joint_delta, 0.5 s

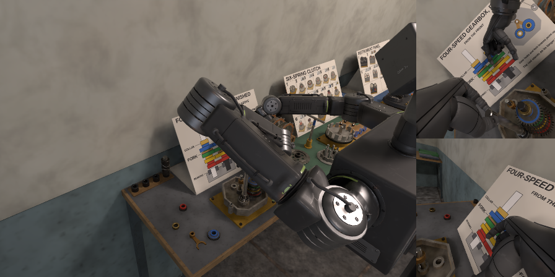R joints 71 40 -80 87 97 -47 6, 557 -68 152, -27 33 -91, 77 63 0, 48, tips 13 -2 105, 13 81 105, 6 36 62, -9 34 55, -18 33 50. L joints 117 15 -126 129 54 -70 124, 426 22 181, 4 1 -100, -100 0 -4, 2, tips 17 -29 104, 13 -51 105, 5 -38 53, -9 -36 47, -18 -35 43. Torso joints 811. Base. Camera -58 611 825, 62 -54 -57, -64 -77 3

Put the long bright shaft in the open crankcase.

R500500500501500500500501t500500500i500500500m500501499r500500500l500500500 L477493489494475495513498t498487495i503514494m500500500r500500500l500500500 B500500500
